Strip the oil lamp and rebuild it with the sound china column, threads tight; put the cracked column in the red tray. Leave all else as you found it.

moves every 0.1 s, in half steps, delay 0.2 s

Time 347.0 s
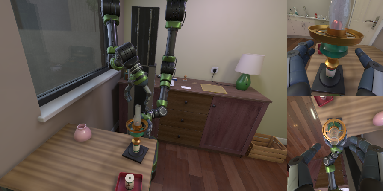C524 R498573405500600500408500539073t500454645i512545647m488544646e457547490 L504624413464505407407496536106t500562645i512439647m488439646e553557516

R383506542500528500500 L525492582497498500500
R382528541500528500500 L524480578496496499500
R390550538500526500500 L521470563493494499500
R400566536501524501500 L516462545491494498500
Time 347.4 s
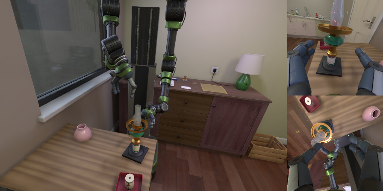C524 R477572413500600500416500554073t500454645i512545647m488544646e449552500 L509622428465504407406497535106t500562645i512439647m488439646e556556531

R410580534501522501500 L510468525493496499500
R412586531500520500500
R414590530499520501500 L502494504497498500500
R415590531499520501500
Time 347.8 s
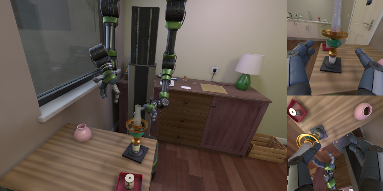C524 R459585418500600501424500565073t500454645i512545647m488544646e444555512 L511617434467501406405499533106t500562645i512439647m488439646e558554540

R415590531499520501500
R417590532500520500500
R417588532499520501500
R415588531499520501500
